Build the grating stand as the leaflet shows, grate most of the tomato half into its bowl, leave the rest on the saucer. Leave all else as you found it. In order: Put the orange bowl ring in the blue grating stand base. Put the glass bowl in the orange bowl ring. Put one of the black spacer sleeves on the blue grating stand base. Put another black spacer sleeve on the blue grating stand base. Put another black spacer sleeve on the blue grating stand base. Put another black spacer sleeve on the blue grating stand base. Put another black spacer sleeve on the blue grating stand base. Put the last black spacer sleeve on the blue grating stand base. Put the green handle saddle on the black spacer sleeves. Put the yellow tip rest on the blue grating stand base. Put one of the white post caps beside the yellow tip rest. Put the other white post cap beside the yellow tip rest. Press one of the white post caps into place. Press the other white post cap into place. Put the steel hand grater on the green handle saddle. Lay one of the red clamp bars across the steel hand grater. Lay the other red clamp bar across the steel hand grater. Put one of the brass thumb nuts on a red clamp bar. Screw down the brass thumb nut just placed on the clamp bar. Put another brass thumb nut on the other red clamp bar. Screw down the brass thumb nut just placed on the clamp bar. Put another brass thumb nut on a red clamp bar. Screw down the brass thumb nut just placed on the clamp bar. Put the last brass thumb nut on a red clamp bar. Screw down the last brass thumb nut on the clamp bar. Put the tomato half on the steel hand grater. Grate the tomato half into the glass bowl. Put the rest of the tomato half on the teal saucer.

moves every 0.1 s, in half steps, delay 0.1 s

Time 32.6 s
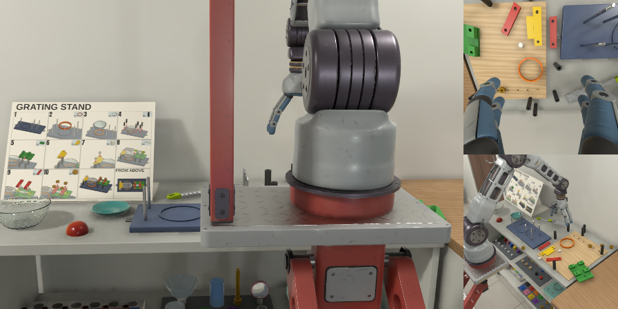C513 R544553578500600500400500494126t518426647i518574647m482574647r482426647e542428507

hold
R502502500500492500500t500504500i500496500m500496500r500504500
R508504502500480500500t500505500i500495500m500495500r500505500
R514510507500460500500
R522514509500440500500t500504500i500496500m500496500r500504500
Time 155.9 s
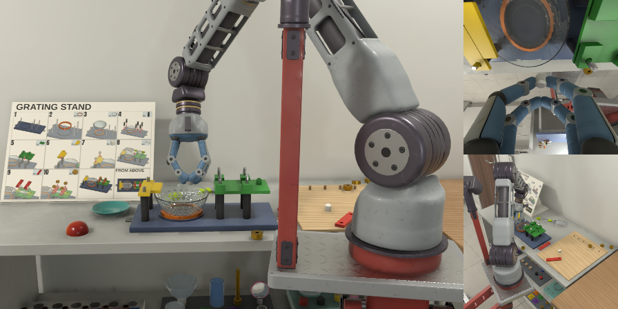C513 R471573528503593462600499506010t518488646i518514646m482505643r482495643e525455501

R389498511
R405502510
R432508507t500521489i500469483m500478486r500522487
R462510504t500519491i500472486m500481489r500519489
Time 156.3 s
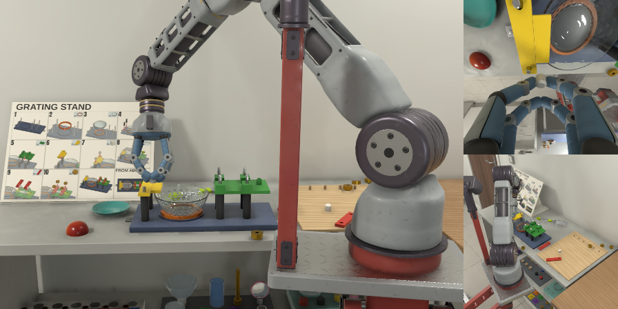C513 R451573530503593462600499506010t518488646i518514646m482505643r482495643e513464504

R482508501t500512495i500481492m500489495r500511495
R492504502t500510496i500484493m500492496r500508496
hold
Rr500508496
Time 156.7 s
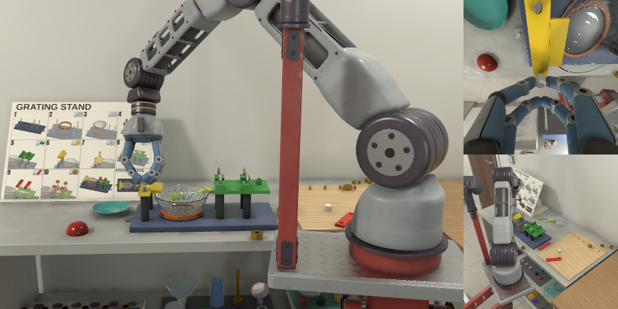C513 R447575530503593462600500505011t518487646i518514646m482506644r482494643e509468505

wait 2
R502506500
R500512500498500500500
R500514500
R500512500
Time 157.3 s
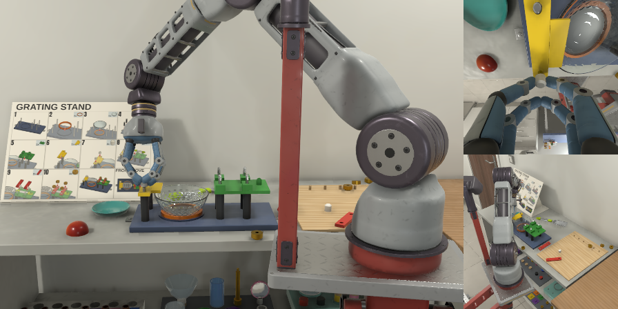C513 R447576530502592462600500505011t518487646i518514646m482506644r482494643e509468505

R502512500
R500512500
hold
hold
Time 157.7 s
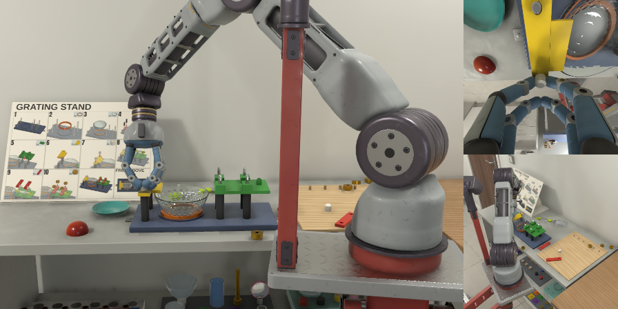C513 R447578530502592461600500505011t518487646i518514646m482506644r482494643e508470506

hold
Rt500506498i500492497m500495498r500504498
R500500500500498500500t500501500i500499500m500499500r500501500
Rt500499500i500501500m500501500r500499500
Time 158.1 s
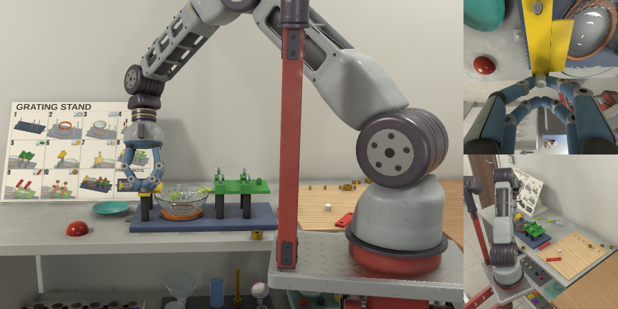C513 R447578530502592462600500505012t518486646i518514646m482506644r482494644e508470506

R500502500500500500500
Rt500499500i500500499m500501500r500499500
Rt500499500i500501500m500501500r500499500
Rt500495500i500505500m500505500r500495500
Rt500494499i500506500m500509501r500491501
Rt500496500i500504500m500510502r500490502
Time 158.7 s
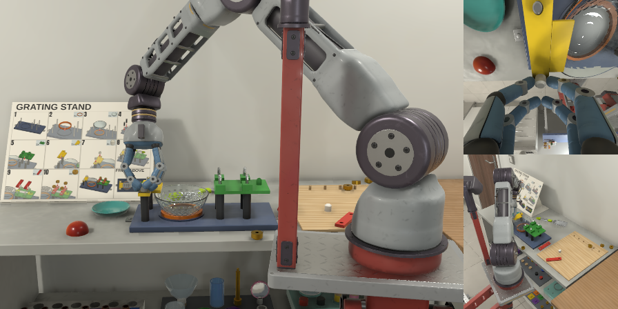C513 R447579530503592462600500506020t518482647i518518646m482510644r482490644e508470506

R500498500t501500500i500500501m500507502r500493502
R500482500t500499501i500502501m500507502r500493502
R504462502500498500500i500501500m500505501
R522448507502490500500t500498500
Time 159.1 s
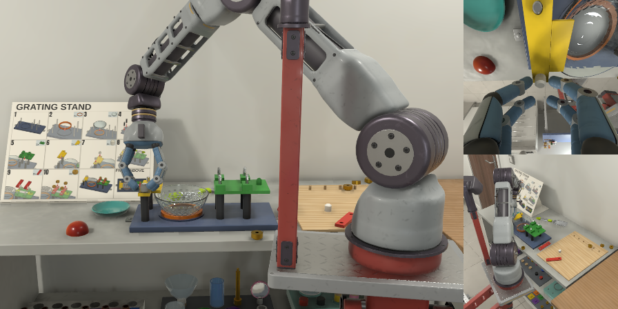C513 R447578530503592462600500506025t519480647i518521647m482518646r482482646e508469505

R545448512502478500500
R573460517504462500500r500499500
R593478522504452500500
R605492525506446500500
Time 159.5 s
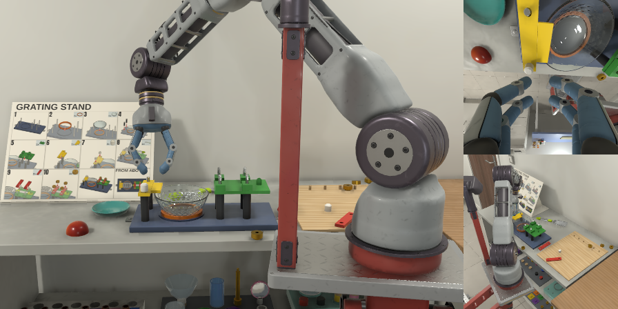C513 R455568533507593464598500520028t519478647i518522646m482522647r482479647e514463503

R607496525506444502500
R609496527506444502500
R609496527504444502500
R609496527504444502500
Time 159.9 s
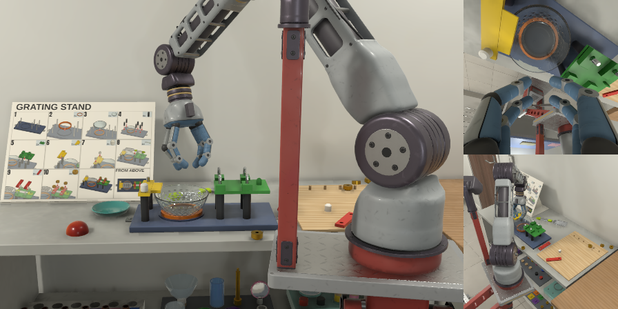C513 R477567538518594472583500555028t519478647i518522646m482522647r482478647e524456501

R609498525504444502500
R609498525504446504500
R607498525504446504500
R609496527504444504500
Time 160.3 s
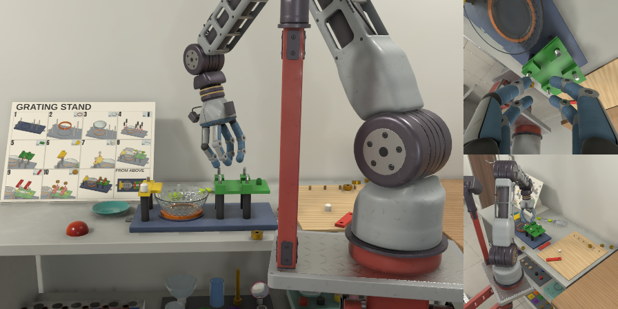C513 R500566543524596483556501583028t519478647i518522646m482522647r482478647e534449498

R609496527504444504500
R611496527502444504500
R609496525502444504500
R609496525502444504500
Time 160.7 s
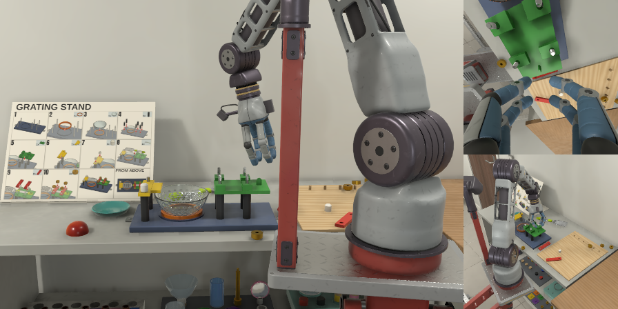C513 R522565549525597494521501598028t519478647i518522646m482522647r482478647e546443494

R609496525502444506500
R611498527500446506500
R609500527500446504500
R605512527498446504500
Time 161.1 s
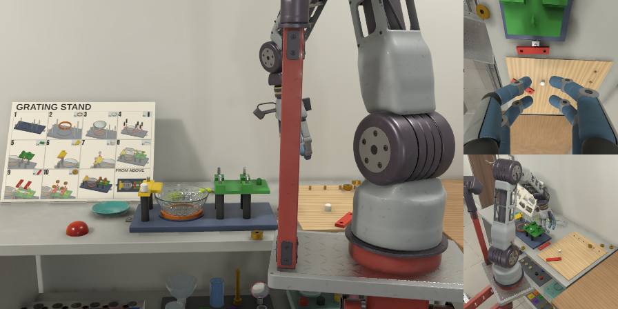C513 R544565555521598503482500598028t519478647i518522646m482522647r482478647e558439489

R597528523498450502500
R575554518498462502500
R549574512500474502500
R526588507500486500500
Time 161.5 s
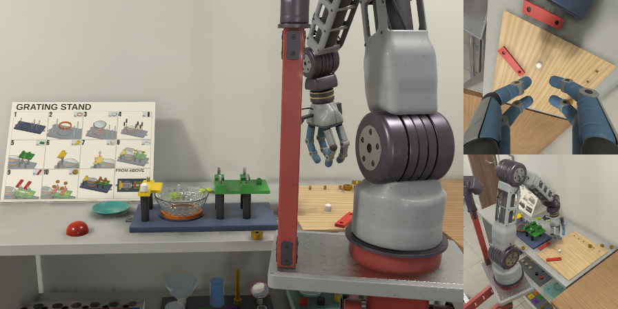C513 R563570559516598508451501587028t519478647i518522646m482522647r482478647e565439491

R512588503
R502574500
R500556500
R498532500
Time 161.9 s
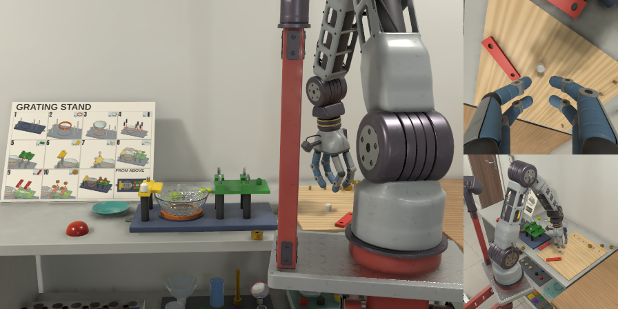C513 R567588560515598508446501584028t519478647i518522646m482522647r482478647e564446506

R500518500500498500500
hold
R500502500
hold
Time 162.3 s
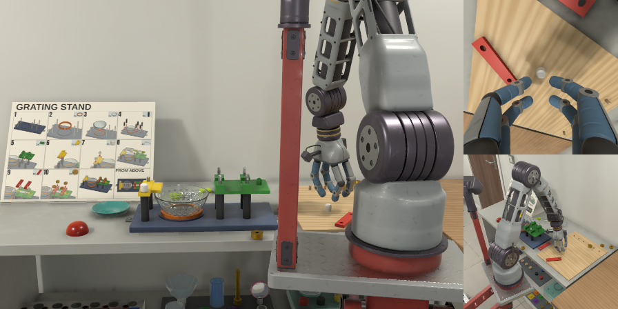C513 R566592560515598509445501584028t519478647i518522646m482522647r482478647e564448510

hold
hold
R500516500
R500532502
R500542502
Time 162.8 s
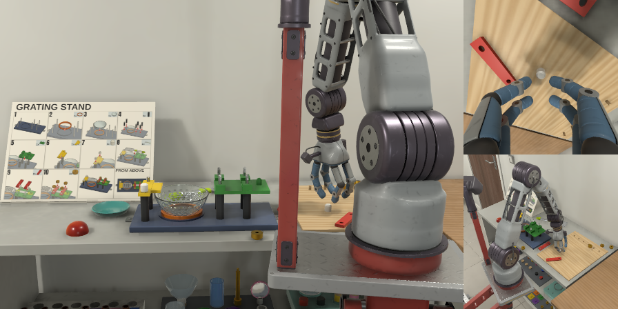C513 R566594560515598509445501584028t519478647i518522646m482522647r482478647e563448510

R500536500
R500522500
hold
hold
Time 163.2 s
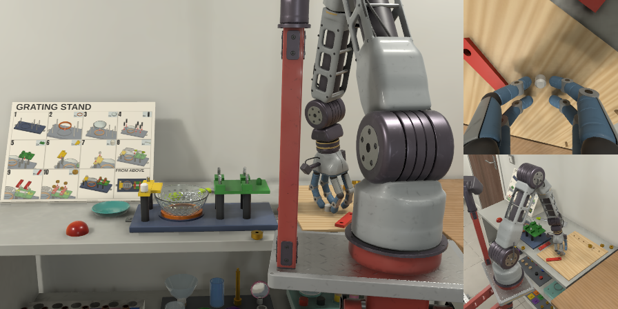C513 R566600560515598509445501584028t519478647i518522646m482522647r482478647e562452517

hold
Rt500503500i500498500m500496500r500503500
Rt500507500i500494500m500493500r500507500
Rt500510500i500491500m500490500r500510500
Rt500505500i500490500m500494500r500505500
Rt500505500i500496500m500494500r500505500
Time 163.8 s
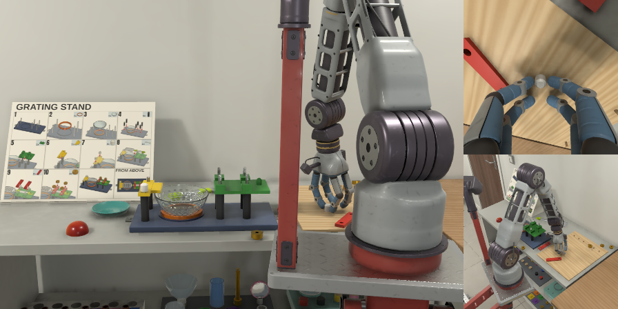C513 R566600560515598509445501584017t519484647i518517646m482516647r482483647e562452517

Rt500505497i500494497m500493497r500506497
Rt500516493i500481491m500480490r500520491
Rt500524487i500468481m500470481r500530482
R500488500t500524487i500466480m500473482r500528482
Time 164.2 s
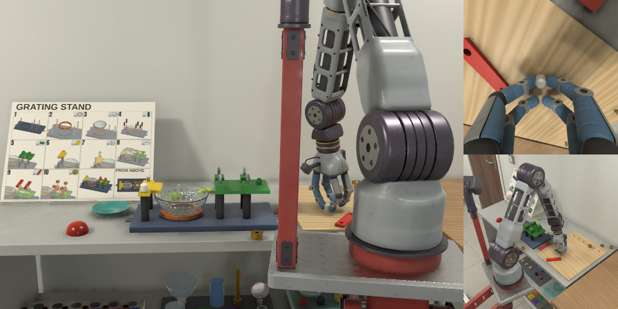C513 R566600560515598509445501584012t519487646i518515646m482505643r482494643e562452517

R500468500t500524487i500465480m500474483
R500438500m500474484r500526484
R500410500
R488394499500498500500
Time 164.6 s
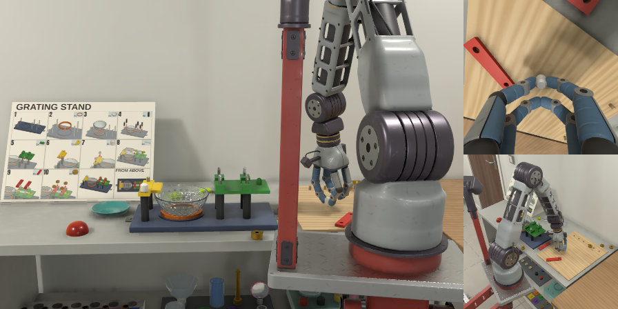C513 R566594560515598509445501584010t519488646i518514645m482504643r482495643e563449511

R466394500500492500500
R438410499500486500500
R416432498500480500500
R398458499498474500500
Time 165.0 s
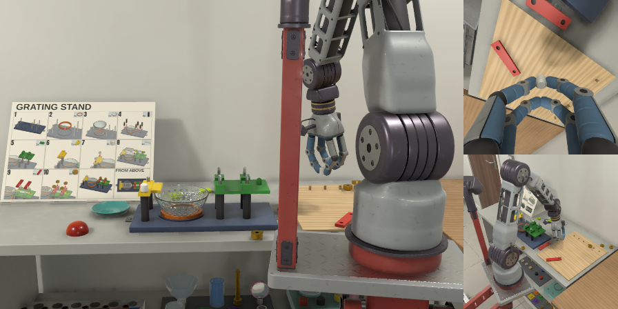C513 R558572560514598510440500580010t519488646i518514645m482504643r482494643e563440491

R388476501498472500500
R384488501500470500500
R384494501500470502500
R384498499500470502500
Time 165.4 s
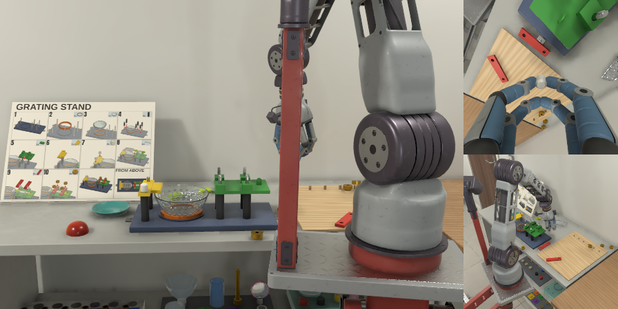C513 R538567560513598512427501568010t519488646i518514645m482504643r482494643e557440490

R384500499500472502500
R384498499500472500500
R384496501500472500500
R384496501500470502500
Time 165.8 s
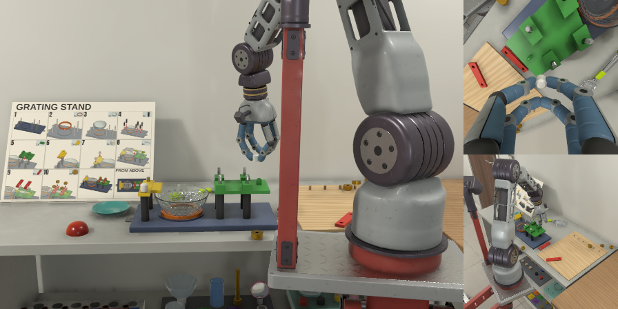C513 R515566560510598515415501552010t519488646i518514645m482504643r482494643e548442492

R384498501500470502500
R384498499500470502500
R384498499500472500500
R384498501500472500500
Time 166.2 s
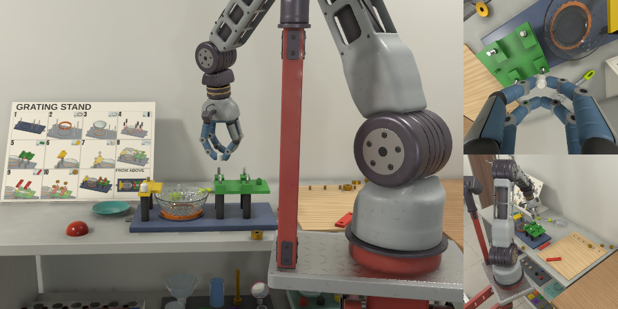C513 R491566560507598516406501533010t519488646i518514645m482504643r482494643e537447495

R384498501500470502500
R384498501500470502500
R384498499500470502500
R390510501500472500500
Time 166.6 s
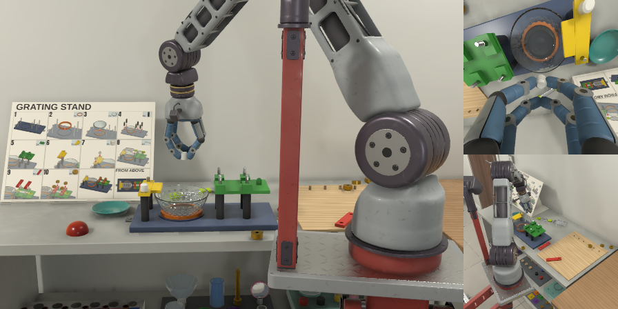C513 R467565560503598517401501513010t519488646i518514645m482504643r482494643e525453497

R402528499500476500500
R426546501500482502500
R460550498500490502500
R488538501
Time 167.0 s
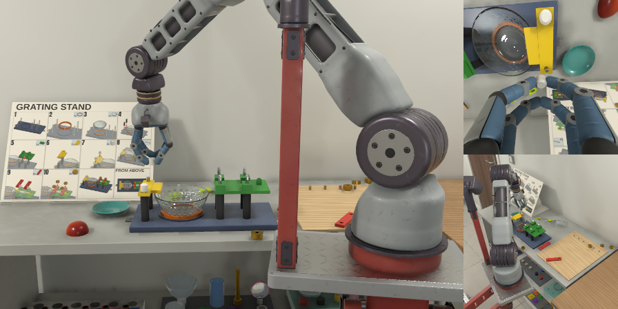C513 R447570560501599517400502496010t519488646i518514645m482504643r482494643e513462500

R498524500
hold
R500502500
hold
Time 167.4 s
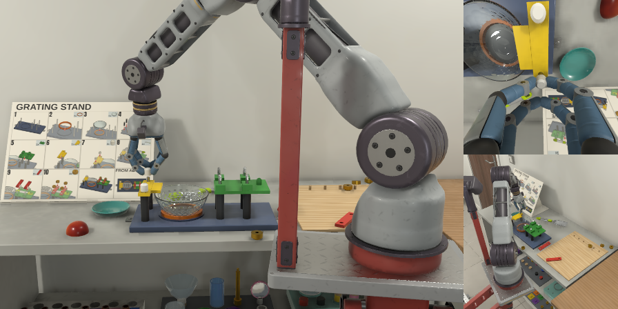C513 R446576560500599517400501495010t519488646i518514645m482504643r482494643e510465502

hold
R500504500
R500510498
R500514498
R500512500
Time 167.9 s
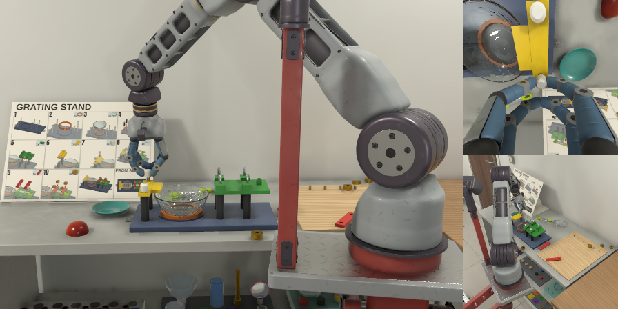C513 R446577560500598517400501495010t519488646i518514645m482504643r482494643e510466502

R500512500
R500512500
hold
R500504500
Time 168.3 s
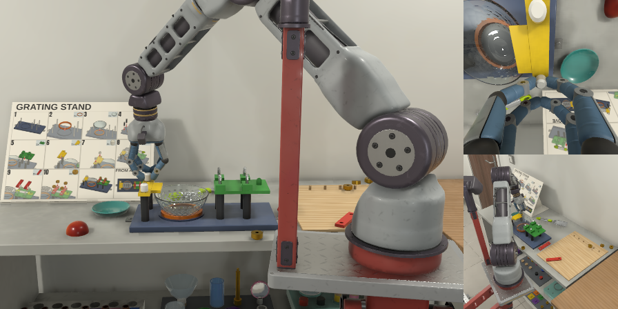C513 R446579560500599517400501495010t519488646i518514645m482504643r482494643e509466502

hold
hold
Rt500512495i500481492m500486493r500514493
Rt500499500i500499500m500499500r500501500
Ri500501500m500501500r500499500
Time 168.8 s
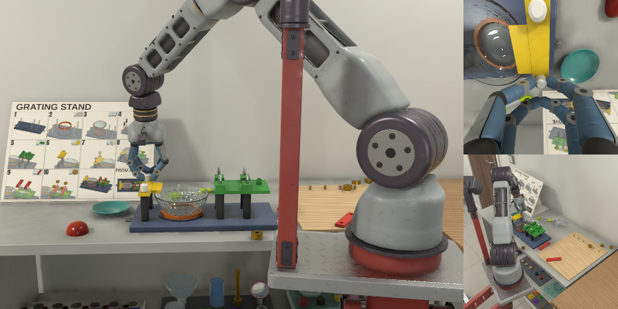C513 R446579560500599517400501495011t519488646i518514645m482504643r482494643e509467503

hold
Rt500500499m500500499r500500499
Ri500501500m500500499r500500499
Rt500496500i500504500m500503500r500497500
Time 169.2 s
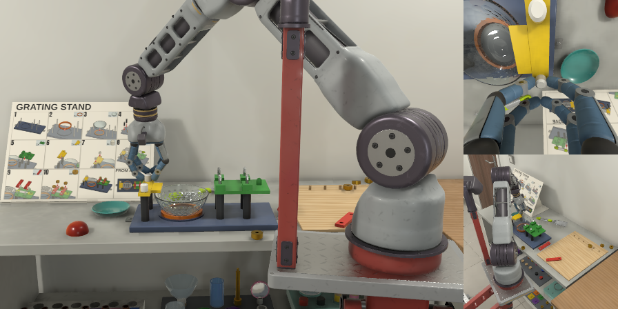C513 R446579560500599517400501495015t519485646i518516646m482506644r482492644e509466502

R500498500t500496500i500504500r500497500
R500488500m500504500r500496500
R500474500m500508502r500493502
R500468500t500499501i500500501m500509503r500493503
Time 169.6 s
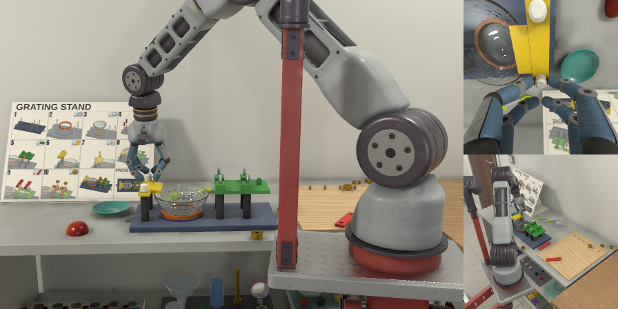C513 R446579560500599517400501495022t519481646i518520646m482509643r482489643e510466502

R500470500m500508503r500493503
R500480500
Rm500503501r500497501
hold
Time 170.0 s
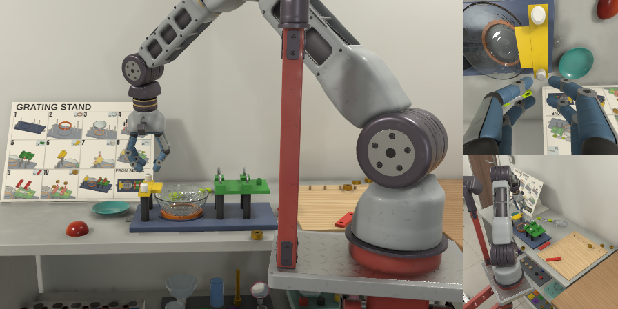C513 R446573560500598517400501495024t519480647i518520647m482518646r482482646e511464501

hold
R500502502496498500500t500504500i500496500m500496500r500504500
R500504502490498500500t500505500i500494500m500495500r500505500
R500506504482500499500t500505500m500495500r500505500
R498506504480500499500t500505500i500494500m500495500r500505500
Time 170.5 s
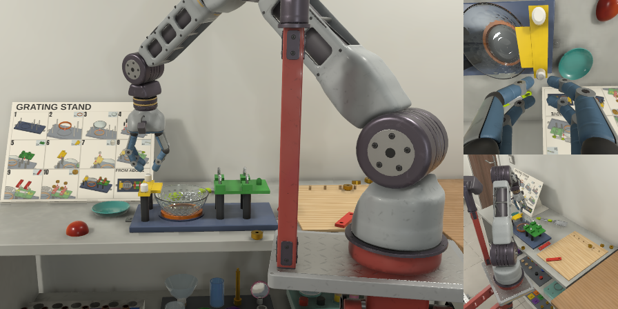C513 R446573560500599513400501494016t519484647i518516647m482516647r482484647e511466503

R498506504480500499500t500505500i500494500m500495500r500505500
R498506502484500499500t500505500i500494500m500494500r500505500
R500510502t500505500i500494500m500494500r500506500
R502518502t500505500i500494500m500494500r500506500
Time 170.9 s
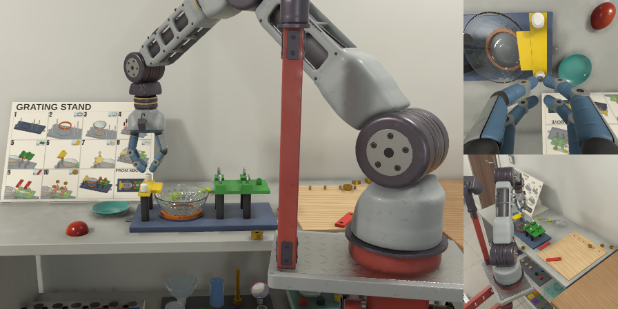C513 R445574560501600501400501494005t519489647i518511647m482511647r482489647e510469507

R500520500t500505500i500495500m500495500r500506500
R500522500t500503498i500493497m500494497r500505497
R500528500t500505497i500489494m500492495r500508495
R500534500
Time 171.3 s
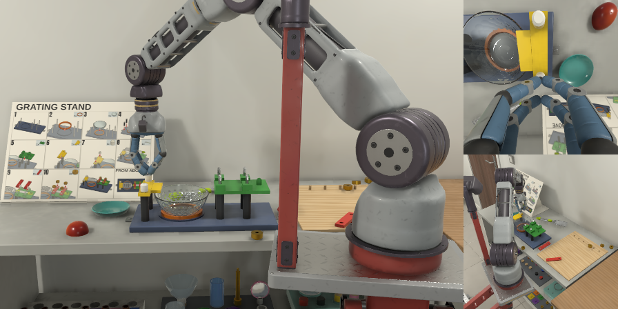C513 R446576561501600500400501494000t519494646i518509648m482507647r482493647e509470508

R500532498i500489495r500507497
Rt500505499m500493497
R498514498
R498494494
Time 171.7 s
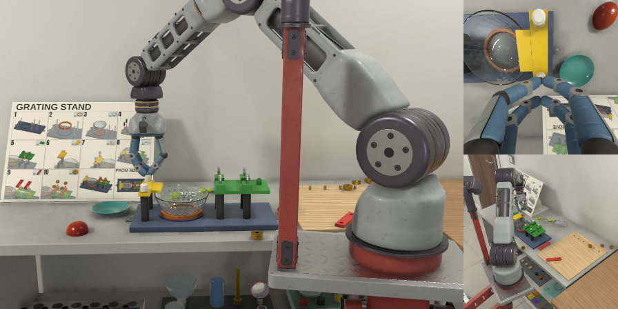C513 R446577561501600499400501494001t519493644i518510647m482506646r482494646e509470508

R501480474
R502470448
R504476424i500491496m500492497r500508497
R504492410t500505498i500490496m500491496r500509496
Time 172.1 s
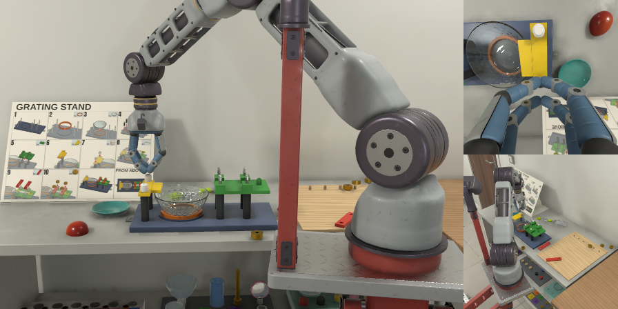C513 R446574556501600500400501494000t519494646i518506646m482506646r482494646e511467505

R506508416t500506497i500489495m500490495r500510495
R503518438t500507497i500488494m500488495r500511495
R501526468t500508496i500486493m500487494r500513494
R501528488t500509496i500485492m500486493r500514493
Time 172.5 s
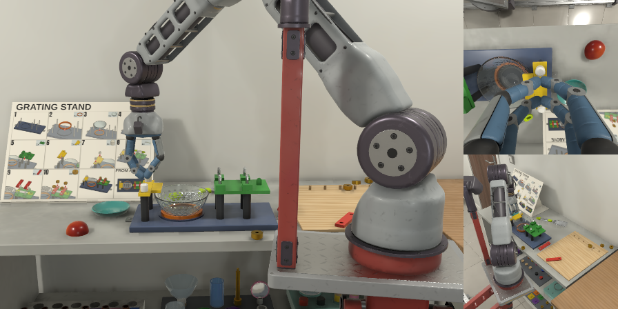C513 R446575539501600500400501494000t519494645i518506646m482506646r482494646e512461496

R500528500t500503499i500494498m500495498r500505498
R502536500i500493497m500493497r500506497
R502536500t500504499
hold
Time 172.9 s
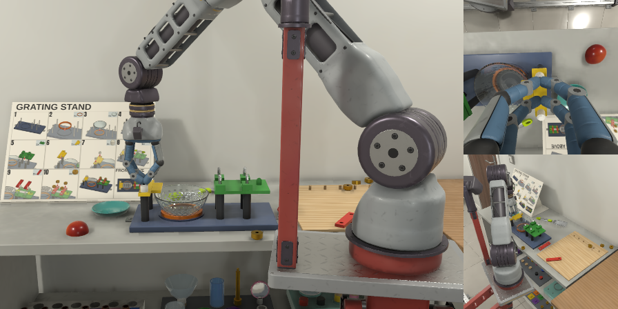C513 R446576539500600500400500494000t519493645i518505645m482506646r482494646e511461496

hold
R502520500t500503500i500495499m500495498r500505498
R502508500t500497501i500502501m500502500r500498500
R502500500t500490502i500511502m500510501r500490501
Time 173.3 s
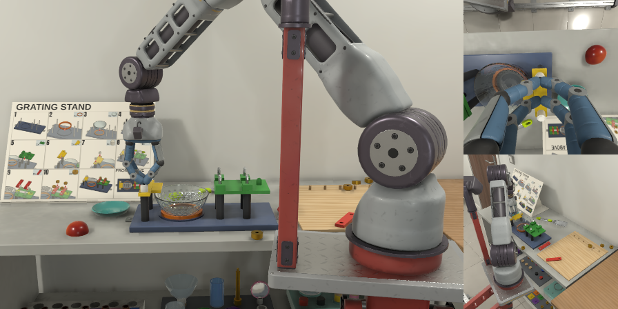C513 R446576539501600499400501494000t519493645i518505645m482506646r482494646e511461496

R502494500502500500500t500488501i500514502m500513501r500488501
R500494500i500515502
R500500500i500509501
R500510500i500503500
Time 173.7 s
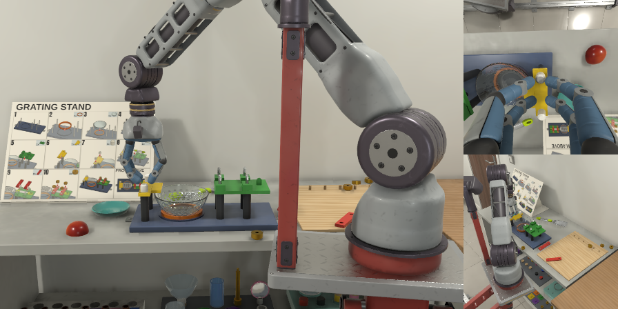C513 R447576539501600500400501494019t519482647i518517646m482516647r482483647e512461496

R500518500
R500522500i500499500
R500520500
R500512500
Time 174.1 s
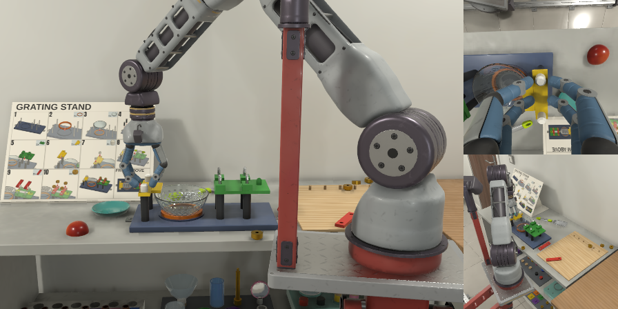C513 R447579539501600500400501494023t519481647i518520646m482519647r482481647e511462496

hold
hold
Rt500502500i500498500m500497500r500503500
Rt500505500i500495500m500494500r500506500
Rt500505500
